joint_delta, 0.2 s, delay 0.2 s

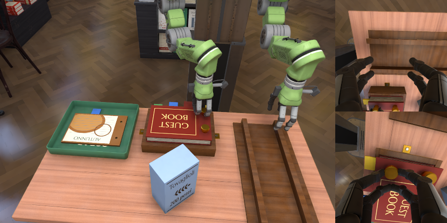R joints -23 -32 64 82 117 151 125, 383 -72 937, 1 0 -100, 97 25 1, 22, tips 18 -18 146, 18 20 146, -18 5 140, -18 -5 140. L joints 1 -34 85 63 64 -152 -116, 435 204 984, 0 -1 -100, 100 4 0, 79, tips 18 48 146, 18 -48 146, -18 -48 147, -18 48 146. Torso joints 775. Base. Camera 1095 -113 1609, -71 -9 -69, -12 99 0

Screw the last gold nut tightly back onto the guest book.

R489512446567435575894485t500535480i500451468m500471480r500529480 L499498508496504495504501t500500500i500500500m500500500r500500500 T497 B500500500
